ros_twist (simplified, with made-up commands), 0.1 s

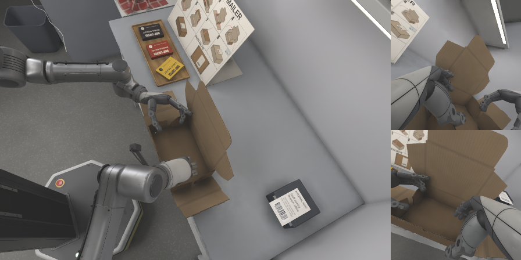R 444 -130 894, -7 25 -96, 99 -11 -10, 75, tips 11 5 134, 25 96 135, 7 97 135, -12 98 131. L 498 22 888, -4 -98 -18, -98 7 -20, 83, tips 12 -12 134, 27 -131 126, 7 -91 135, -8 -94 131. Base. Camera 361 -311 1622, 26 34 -90, 90 -42 10

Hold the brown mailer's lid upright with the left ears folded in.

right_twist: {linear: {x: 0.026, y: -0.013, z: 0.102}, angular: {x: 0.00, y: -0.04, z: -0.21}}
right_gripper: {position: 0.075}
right_thumb: {thumb_x: 0.000, thumb_y: 0.000, thumb_z: 0.000}
right_index: {index_x: 0.000, index_y: 0.000, index_z: 0.000}
right_middle: {middle_x: 0.000, middle_y: 0.000, middle_z: 0.000}
right_ring: {ring_x: 0.000, ring_y: 0.000, ring_z: 0.000}
left_twist: {linear: {x: 0.000, y: 0.000, z: 0.000}, angular: {x: 0.00, y: 0.00, z: 0.00}}
left_gripper: {position: 0.087}
left_thumb: {thumb_x: 0.000, thumb_y: 0.000, thumb_z: 0.000}
left_index: {index_x: 0.000, index_y: 0.000, index_z: 0.000}
left_middle: {middle_x: 0.000, middle_y: 0.000, middle_z: 0.000}
left_ring: {ring_x: 0.000, ring_y: 0.000, ring_z: 0.000}
cmd_vel: {linear: {x: 0.000, y: 0.000}, angular: {z: 0.00}}
